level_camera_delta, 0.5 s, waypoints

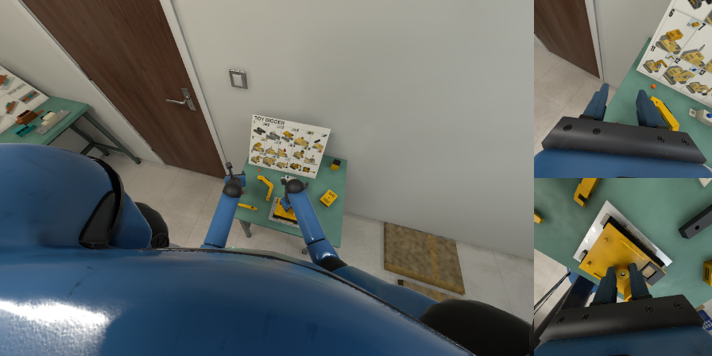R 111 860 316, 0 100 0, 83 0 55, 25. L -154 797 477, -6 65 76, 100 0 8, 50. Base. Camera 933, 0 87 49, 100 0 0

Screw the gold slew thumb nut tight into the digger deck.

R500500500500385499500 L500500500 B500500500
